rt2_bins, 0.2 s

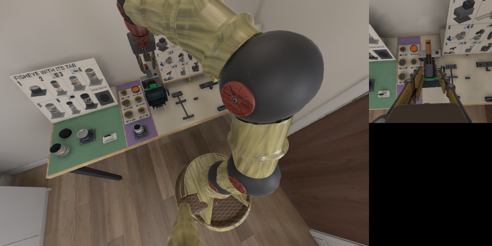R 616 160 311, 35 2 -94, 4 -100 0, 41. Base. Camera 37 171 713, 46 -16 -87, -33 -94 0

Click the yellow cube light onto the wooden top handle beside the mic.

0 126 101 126 128 124 128 147 128 128 128
